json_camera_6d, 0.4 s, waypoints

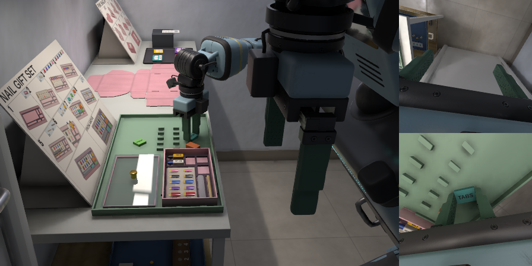R -23 1 1106, -1 89 46, 55 -38 74, 35. L 88 31 384, -2 89 46, 5 46 -88, 110. Base. Camera 536, 2 -89 -46
{"right": {"position": [-0.023, 0.001, 1.106], "rotation": [-0.836, -0.261, 0.482, 0.548, -0.384, 0.743], "gripper": 0.035}, "left": {"position": [0.088, 0.031, 0.384], "rotation": [0.999, -0.008, 0.051, 0.049, 0.463, -0.885], "gripper": 0.110}, "base": [0.000, 0.000, 0.000]}

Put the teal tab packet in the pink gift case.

{"right": {"position": [-0.019, -0.012, 1.074], "rotation": [-0.877, -0.231, 0.422, 0.481, -0.403, 0.779], "gripper": 0.029}, "left": {"position": [0.088, 0.031, 0.384], "rotation": [0.999, -0.008, 0.051, 0.049, 0.463, -0.885], "gripper": 0.110}, "base": [0.000, 0.000, 0.000]}
